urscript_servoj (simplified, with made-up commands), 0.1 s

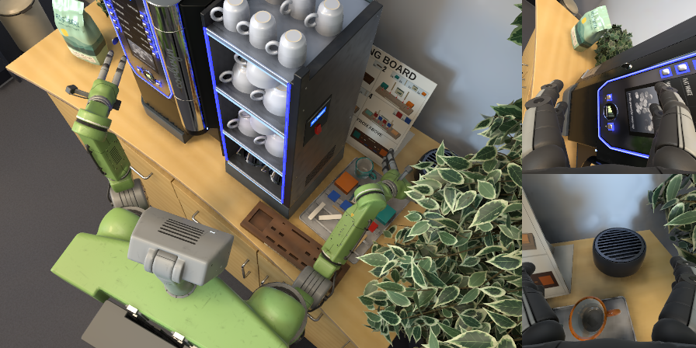R joints 10 6 48 72 144 78 -100, 719 -358 116, 80 -36 -49, -40 -92 1, 126, tips 18 -101 127, 18 91 137, -18 99 131, -18 -102 128. L joints 49 12 79 83 137 144 -89, 443 527 391, 74 50 -44, 60 -20 78, 126, tips 18 74 147, 18 -74 147, -18 -74 147, -18 74 147. Torso joints 592. Base. Camera -104 -276 1493, 39 23 -89, 47 -88 -2
right: servoj([0.1682, 0.1000, 0.8424, 1.2519, 2.5159, 1.3691, -1.7469])
right: rq_move(0)
right: set_thumb([0.018, -0.101, 0.127])
right: set_index([0.018, 0.091, 0.137])
right: set_middle([-0.018, 0.099, 0.131])
right: set_ring([-0.018, -0.102, 0.128])
left: servoj([0.8578, 0.2079, 1.3872, 1.4569, 2.3971, 2.5209, -1.5482])
left: rq_move(0)
left: set_thumb([0.018, 0.074, 0.147])
left: set_index([0.018, -0.074, 0.147])
left: set_middle([-0.018, -0.074, 0.147])
left: set_ring([-0.018, 0.074, 0.147])
set_torso([0.592])
set_base([0.000, 0.000, 0.0000])

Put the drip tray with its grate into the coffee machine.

right: servoj([0.2432, 0.2171, 0.7397, 1.1417, 2.6345, 1.2181, -1.7320])
right: set_index([0.018, 0.106, 0.126])
right: set_middle([-0.018, 0.103, 0.128])
left: servoj([0.8487, 0.2010, 1.4014, 1.4554, 2.3814, 2.5284, -1.5545])
